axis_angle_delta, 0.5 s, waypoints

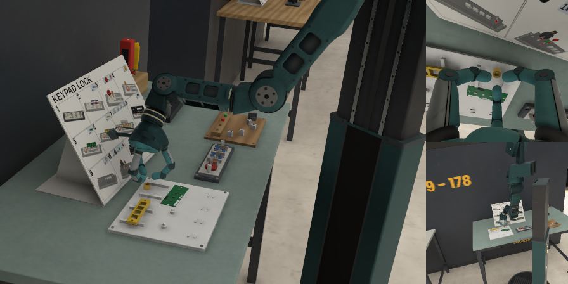R 386 -321 39, 0 0 -100, -94 -35 0, 23, tips 0 -20 136, 17 10 136, -17 10 136. Base. Camera 1160 766 744, -62 -68 -40, -76 64 9

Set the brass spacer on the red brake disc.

position: -0.1 0.2 -2.7; rotation: 0.69 0.72 0.07 0.1; index: 0.0 0.0 0.0; middle: 0.0 0.0 0.0
base: 0.0 0.0 0.0
